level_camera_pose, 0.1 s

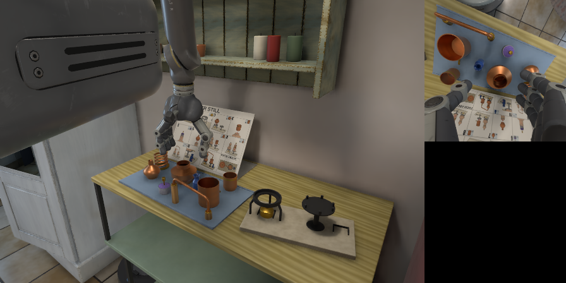R -92 347 802, -4 100 7, -93 -7 36, 98, tips 0 -62 176, 30 60 178, 0 60 178, -30 60 178. Base. Camera 484, -1 38 93, 100 2 0
R477587450496600507407493536098t500500500i500500500m500500500r500500500 B500500500

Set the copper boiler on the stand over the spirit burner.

R474593457499600501407499536099
